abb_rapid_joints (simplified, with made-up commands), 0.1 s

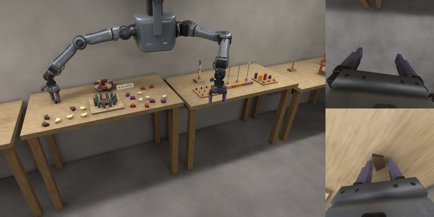R joints 12 87 -97 43 -7 44 -63, 57 -860 891, 0 0 -100, -53 -85 1, 46. L joints 84 45 -105 80 -71 -1 125, 533 340 964, 0 0 -100, 0 100 0, 94. Torso joints 537. Base. Camera 1870 -358 1782, -84 18 -51, 22 97 -2
T_ROB_R: MoveAbsJ [11.7,87.5,-96.8,42.7,-7.2,44.4,-62.7], v10, fine, tool0;
T_ROB_R: g_MoveTo 45.9;
T_ROB_L: MoveAbsJ [84.2,45.5,-104.8,79.6,-70.7,-0.6,124.5], v10, fine, tool0;
T_ROB_L: g_MoveTo 94.0;
Set_torso [536.6];
Set_base [0.0,0.0,0.0];

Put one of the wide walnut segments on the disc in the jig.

T_ROB_R: MoveAbsJ [11.5,86.7,-96.8,41.8,-6.8,44.4,-62.3], v40, fine, tool0;
Set_base [-0.2,0.0,0.0];
